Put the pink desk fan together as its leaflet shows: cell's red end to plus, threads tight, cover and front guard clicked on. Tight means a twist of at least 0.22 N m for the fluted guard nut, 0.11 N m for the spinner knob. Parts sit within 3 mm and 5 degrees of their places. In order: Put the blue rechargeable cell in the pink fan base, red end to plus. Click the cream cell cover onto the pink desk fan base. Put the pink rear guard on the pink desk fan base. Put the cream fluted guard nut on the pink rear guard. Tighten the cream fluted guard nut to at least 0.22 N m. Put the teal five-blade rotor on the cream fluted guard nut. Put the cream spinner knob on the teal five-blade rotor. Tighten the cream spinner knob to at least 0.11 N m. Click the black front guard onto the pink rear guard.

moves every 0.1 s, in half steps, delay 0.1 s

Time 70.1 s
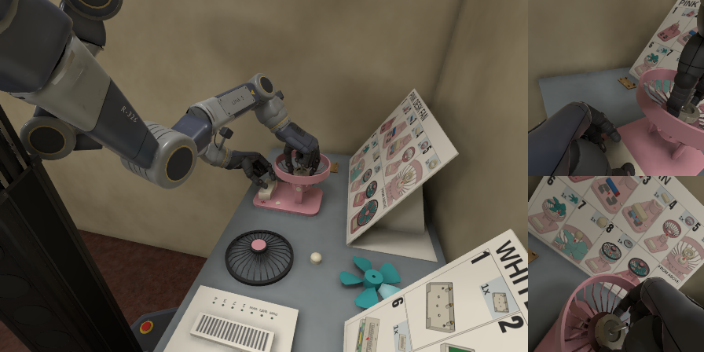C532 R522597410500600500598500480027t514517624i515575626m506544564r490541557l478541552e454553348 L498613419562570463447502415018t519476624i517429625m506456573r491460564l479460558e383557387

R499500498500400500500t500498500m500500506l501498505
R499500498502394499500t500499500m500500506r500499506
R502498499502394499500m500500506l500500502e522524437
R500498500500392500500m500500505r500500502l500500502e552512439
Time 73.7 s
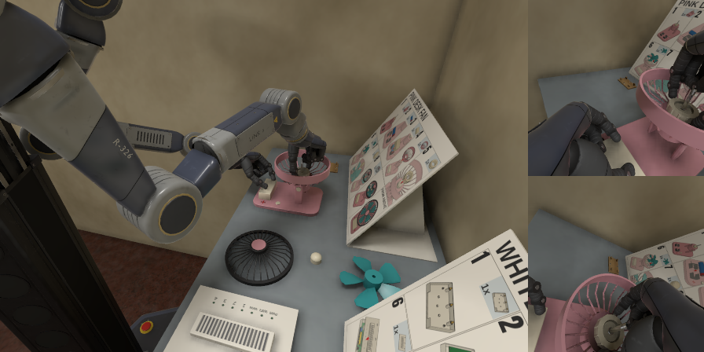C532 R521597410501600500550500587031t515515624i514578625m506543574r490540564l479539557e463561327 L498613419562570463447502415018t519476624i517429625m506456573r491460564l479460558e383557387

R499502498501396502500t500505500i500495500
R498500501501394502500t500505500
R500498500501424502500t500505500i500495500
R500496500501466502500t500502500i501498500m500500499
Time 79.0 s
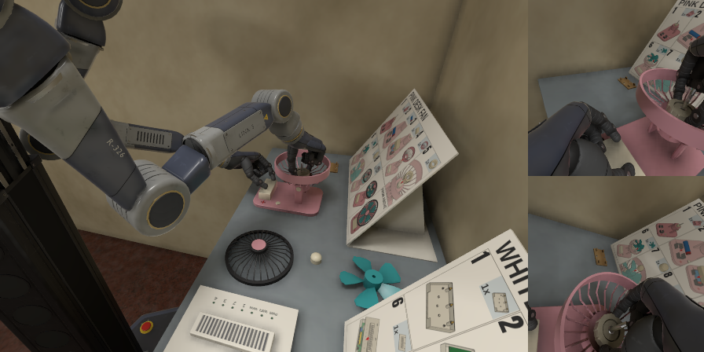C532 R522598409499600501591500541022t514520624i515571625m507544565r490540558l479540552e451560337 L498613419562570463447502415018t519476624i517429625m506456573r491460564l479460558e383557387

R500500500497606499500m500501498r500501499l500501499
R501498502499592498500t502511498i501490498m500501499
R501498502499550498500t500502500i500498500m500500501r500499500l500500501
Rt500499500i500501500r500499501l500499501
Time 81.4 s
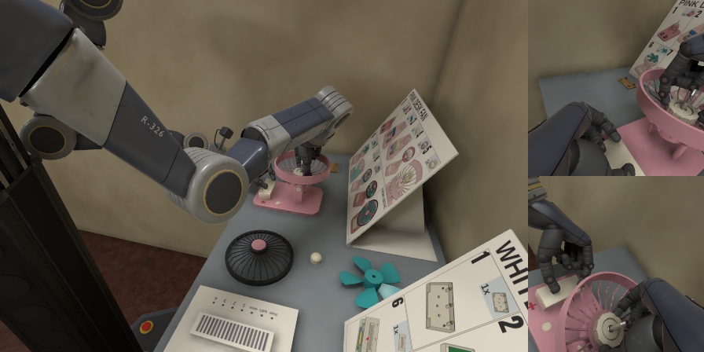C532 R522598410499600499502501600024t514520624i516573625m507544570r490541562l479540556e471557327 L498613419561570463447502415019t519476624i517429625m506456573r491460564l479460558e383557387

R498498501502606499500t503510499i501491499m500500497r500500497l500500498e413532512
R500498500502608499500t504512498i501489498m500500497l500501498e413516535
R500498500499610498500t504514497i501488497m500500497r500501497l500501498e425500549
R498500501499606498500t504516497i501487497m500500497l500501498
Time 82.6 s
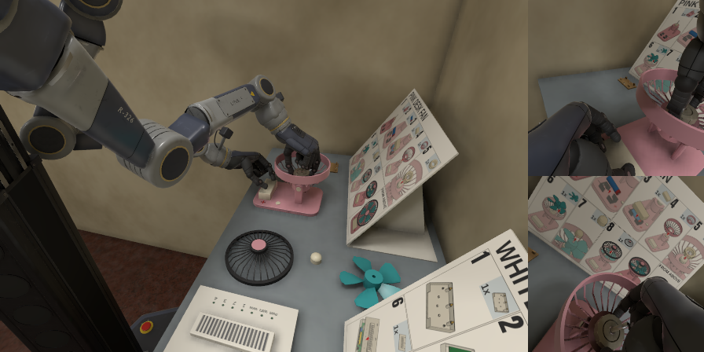C532 R522598409500600501596500472027t513517624i515574625m507544564r490541557l478542552e453552350 L498613419562570463447502415019t519476624i517429625m506456573r491460564l479460558e383557387

R500500500498424501500
R501500497498400501500
R502500499500394500500t501502500i501500500m500500503r500500502l501499502
R500500500502392499500t501506500i500496500m500500511r500499509l501497508e530526432
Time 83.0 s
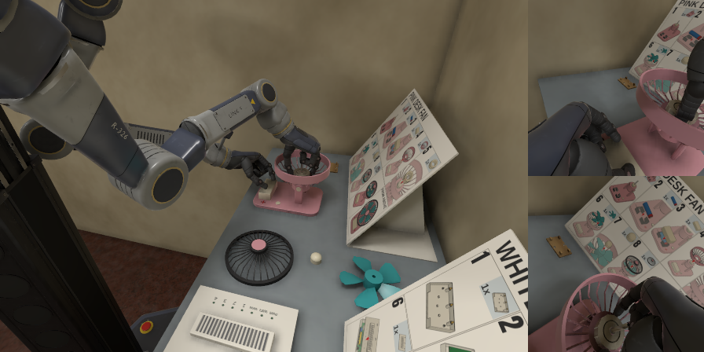C532 R522598409499600499596501528031t514515624i515577625m507544564r490541557l478542552e451560337 L498613419562570463447502415019t519476624i517429625m506456573r491460564l479460558e383557387

R498500501502392499500l501498507e559514432
R499500498503420501500t501500500i500496500e552504456
R502500499503464501500t500501500i500499500
Rt500508499i501493499m500500498r500500499l500500499
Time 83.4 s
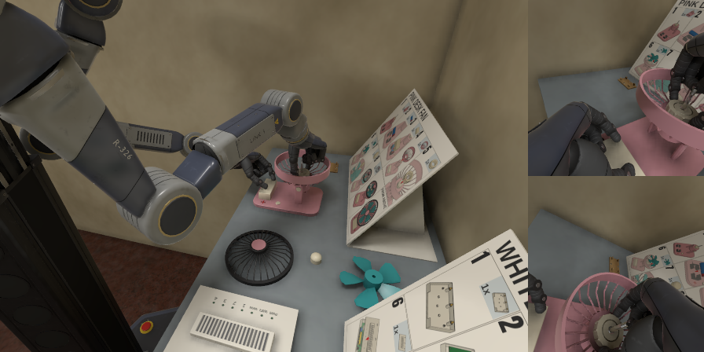C532 R522598409500600500559499581026t515518624i515573625m507544574r490540566l479539559e460562328 L498613419562570463447502415019t519476624i517429625m506456573r491460564l479460558e383557387

Rt501515498i502487498m500500497r500500497l501500497
Rt501517497i502485497m500500497
Rt502518497i502484497m500500497r500500497l501501497
Rt501513498i501490498m500500497r500500497
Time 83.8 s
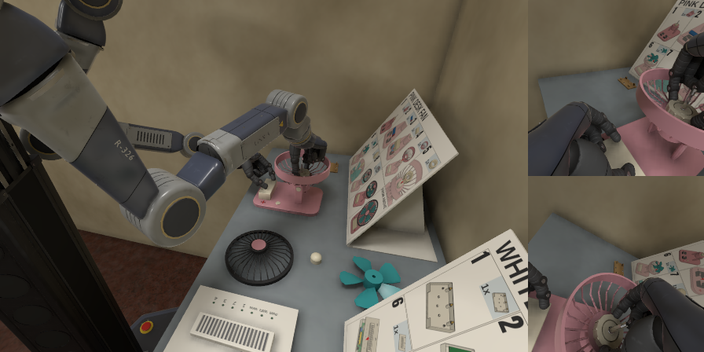C532 R522598410500600501558499582023t515520624i515571625m507544571r490540563l479539557e460561328 L498613419562570463447502415019t519476624i517429625m506456573r491460564l479460558e383557387

R500502500t501508499i500494499m500500497r500500497l500500498
Rm500500497r500500497l500500498
Rm500500497l500500498
Rt501510499i501492499m500500497r500501497l500501498
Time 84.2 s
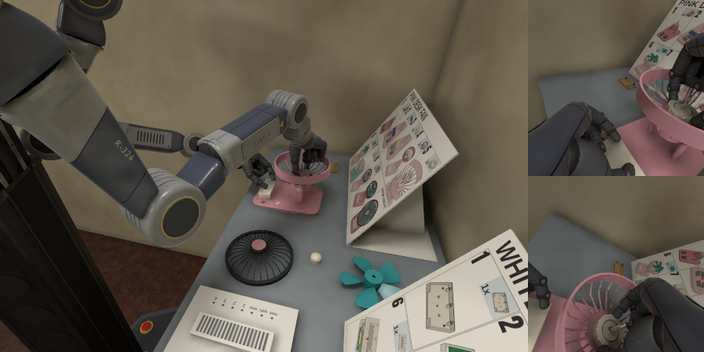C532 R522598410500600501558499582023t515519624i515572625m507544567r490540559l479540553e460561328 L498613419562570463447502415019t519476624i517429625m506456573r491460564l479460558e383557387

Rt502512498i502490498m500500497l500501498
R500502500498504501500t502517497i502485497m500501498
R500502500500524500500t503527493i503476493r499502499
R500502500500544500500t504533489i504470489l500501500
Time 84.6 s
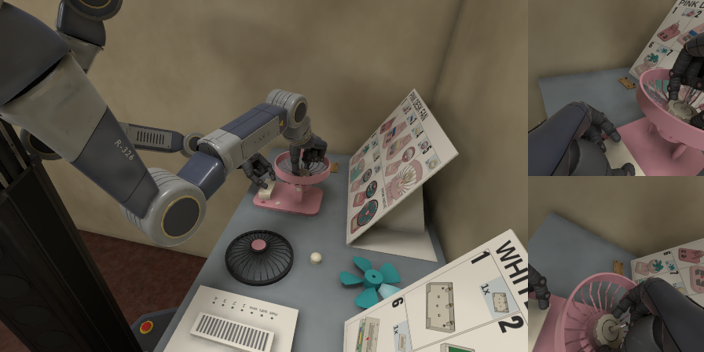C532 R522598410500600500564500577023t515520624i515571625m507545564r490541557l479541552e460562328 L498613419562570463447502415019t519476624i517429625m506456573r491460564l479460558e383557387

R500502500500552500500m500500499
R500502500500554500500t504534489i505469488r500501499l500501499
R500502500500554500500
R501502502500554500500
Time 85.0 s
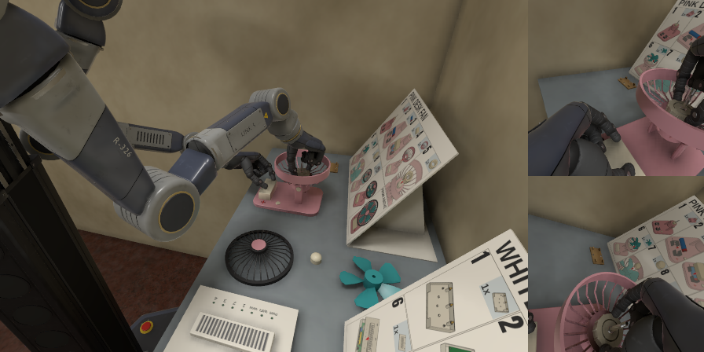C532 R522598409500600501589500546021t512521624i523570625m507545563r490543556l478542551e457561331 L498613419562570463447502415018t519476624i517429625m506456573r491460564l479460558e383557387

R499502503500554500500t508534489i497469488
R499502503499548498500t512534489
R501502502497530499500
Ri505470490
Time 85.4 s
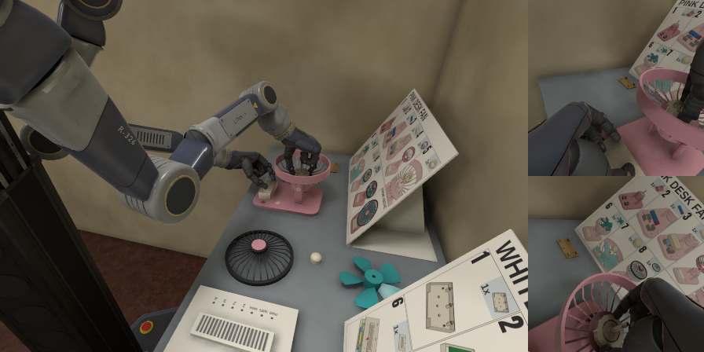C532 R522598409500600500599500515022t515520624i514570625m507545563r490543556l478542551e457559337 L498613419562570463447502415019t519476624i517429625m506456573r491460564l479460558e383557387

hold
Rt507534489i505471490
R501502502500506500500
R501502502502530499500t506532490i502472490
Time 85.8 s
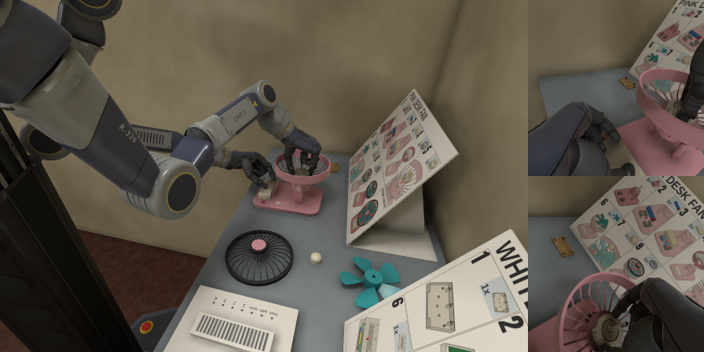C532 R522598409500600500599500512022t516520624i520570626m507545563r490543556l478542551e457559337 L498613419562570463447502415019t519476624i517428625m506456573r491460564l479460558e383557387

R500502504502546499500t505534489i500470488
R500502504500532500500
Rt510534489
hold
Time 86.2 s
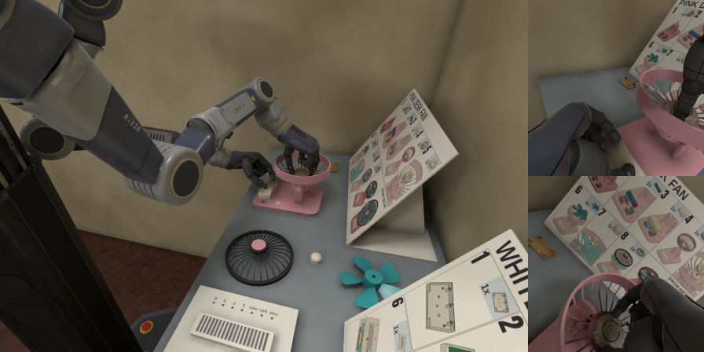C532 R521598409501600500600499491022t512521624i518570625m507545563r490543556l478542551e458556342 L498613419562570463447502415019t519476624i517429625m506456573r491460564l479460558e383557387

hold
R501502502500520500500t512535489
R501502502500536500500
R501500502500528500500t513535488
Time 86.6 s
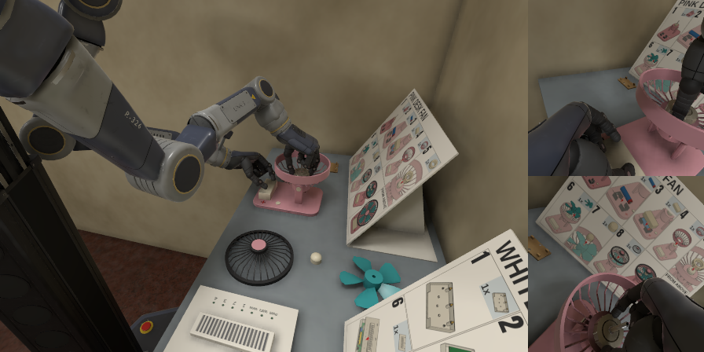C532 R521598409501600500598499478022t511521624i518570625m507545563r490543556l478542551e459554345 L498613419562570463447502415019t519476624i517429625m506456573r491460564l479460558e383557387

hold
Rt517534489i501470489
hold
hold
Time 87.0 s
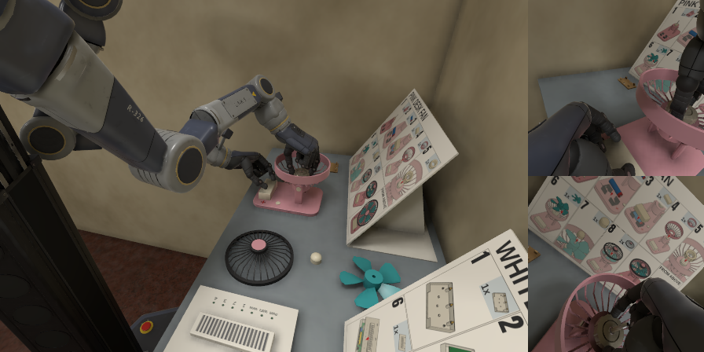C532 R521598409501600500597499474022t510521624i518570625m507545563r490543556l478542551e459553346 L498613419562570463447502415019t519476624i517429625m506456573r491460564l479460558e383557387

Rt510518497i500484496
Rt499500500i501500500
R502502499t500499500i501501500
Rt501498500i500503500
Rt502497500i500504500
R500500500t503494500i499507500m500499503r500499502l500499501
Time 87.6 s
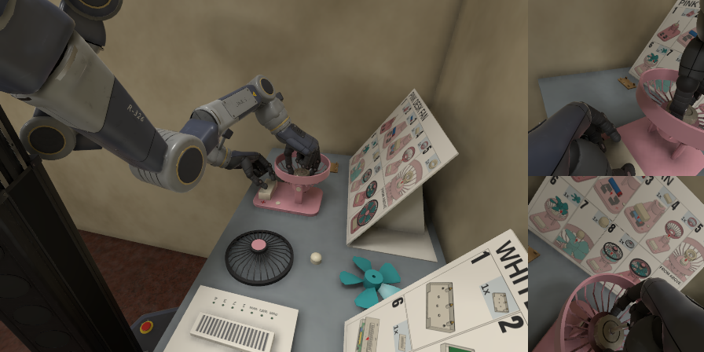C532 R522598409501600500596499473027t510517624i519574626m507545563r490543556l478542551e459553346 L498613419562570463447502415019t519476624i517429625m506456573r491460564l479460558e383557387

Rt504495500i497505500m500499506r500497503l501497503
Rt504498500i497502500m500500506r500498506l501497505
Rt503501500m500498506r500499504
R500496500i499500500m500498506l500500505
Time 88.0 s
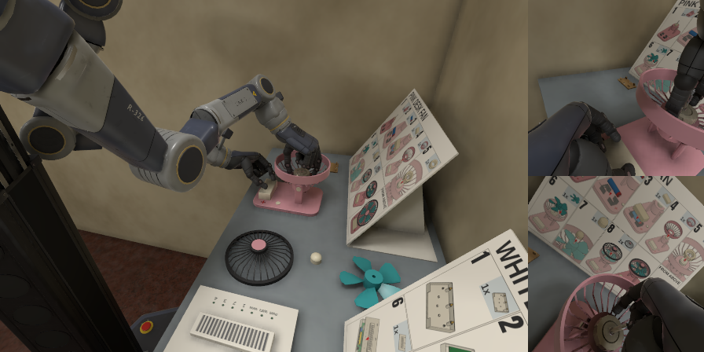C532 R522598409501600500596499473033t514513624i516578626m507543569r490540561l479539555e459553346 L498613419562570463447502415019t519476624i517429625m506456573r491460564l479460558e383557387

R500486500m499499506r500500502
R500472500m499501505r500500502
R499460498500502500500t500501500i499499500m500502503r500500504l501500502
R501448494503506501500t501506500i500495499m500501499r500500502l501500500
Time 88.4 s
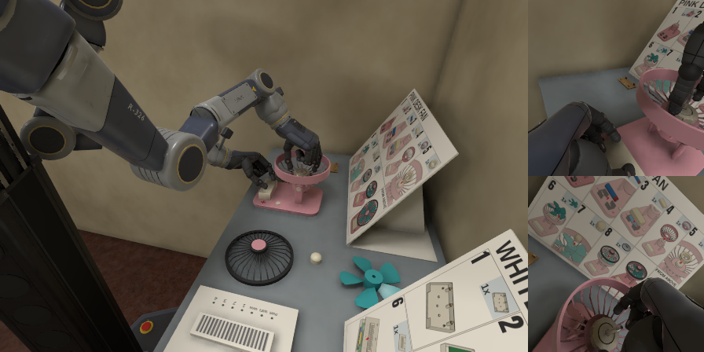C532 R522592409501600500596499473032t515514624i515578626m506543576r490540564l478539559e459552347 L498613419562570463447502415019t519476624i517429625m506456573r491460564l479460558e383557387

R505440485504512500500t501501500i500499500r500500502l500500501
R510446468508520497500i500501500
R514458451510526496500t500499500
R519474432511532495500
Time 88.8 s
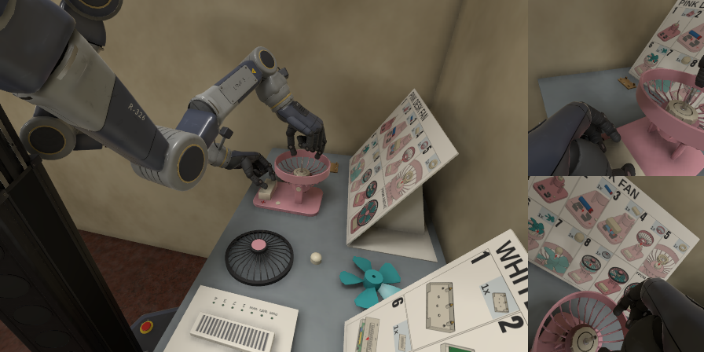C532 R524581403503600506591500460030t515516624i515577625m506543574r490540566l478539560e459553346 L498613419562570463447502415019t519476624i517429625m506456573r491460564l479460558e383557387

R524488417513536494500
R526496409512536493500
R526500406509534492500
R524502407509534492500
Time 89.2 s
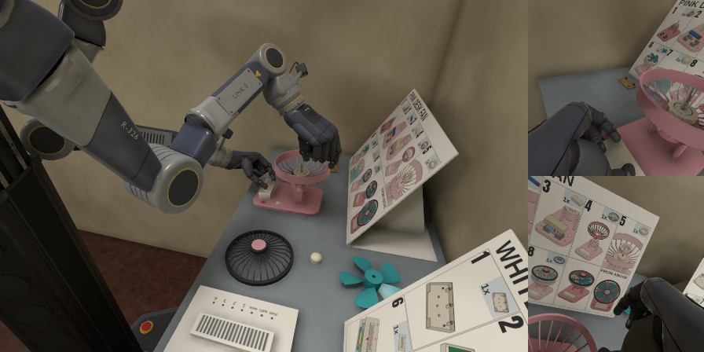C532 R529579384511599513578500437030t515516624i515578625m506543574r490540566l478539560e457559337 L498613419562570463447502415019t519476624i517429625m506456573r491460564l479460558e383557387

R524502407511536491500
R524508410510536489500
R523518415507536489500
R521534423507536489500
